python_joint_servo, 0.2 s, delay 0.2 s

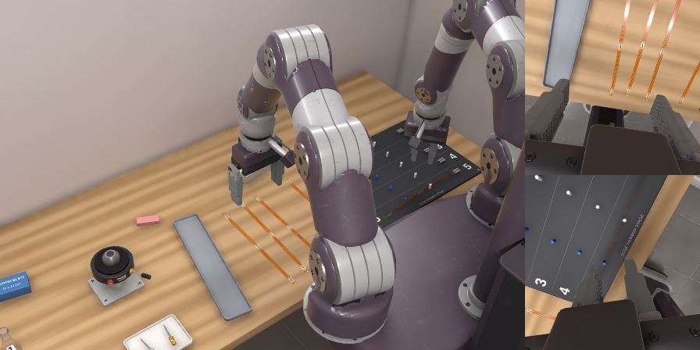R joints 25 25 41 96 -35 12 64, 382 -367 145, 5 -16 -99, -81 -58 5, 28. L joints -17 36 17 93 0 35 17, 466 64 211, 0 0 -100, 0 -100 0, 94. Torso joints 818. Camera -359 665 1170, 59 -44 -67, -59 -81 1
right.servo_j([0.430, 0.442, 0.723, 1.683, -0.611, 0.216, 1.111])
right.gripper.move(0.028)
left.servo_j([-0.298, 0.623, 0.299, 1.616, 0.000, 0.603, 0.299])
left.gripper.move(0.094)
torso.move(0.818)

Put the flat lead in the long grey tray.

right.servo_j([0.424, 0.473, 1.168, 1.180, -0.853, 0.288, 1.787])
left.servo_j([-0.298, 0.624, 0.299, 1.615, -0.001, 0.604, 0.299])
